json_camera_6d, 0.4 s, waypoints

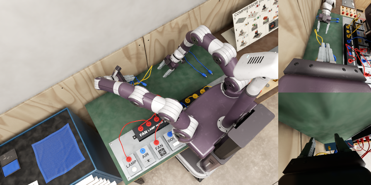R 162 -144 1674, -56 61 55, 47 79 -40, 64. L -45 -89 1460, 74 -17 65, 52 75 -40, 3. Base. Camera 1554, -12 -39 -91
{"right": {"position": [0.162, -0.144, 1.674], "rotation": [0.682, -0.032, 0.730, 0.465, 0.789, -0.400], "gripper": 0.064}, "left": {"position": [-0.045, -0.089, 1.460], "rotation": [0.422, -0.634, -0.648, 0.521, 0.755, -0.399], "gripper": 0.003}, "base": [0.000, 0.000, 0.000]}

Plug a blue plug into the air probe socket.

{"right": {"position": [0.163, -0.145, 1.674], "rotation": [0.683, -0.032, 0.730, 0.465, 0.789, -0.400], "gripper": 0.064}, "left": {"position": [-0.045, -0.088, 1.460], "rotation": [0.422, -0.634, -0.648, 0.521, 0.755, -0.398], "gripper": 0.000}, "base": [0.000, 0.000, 0.000]}
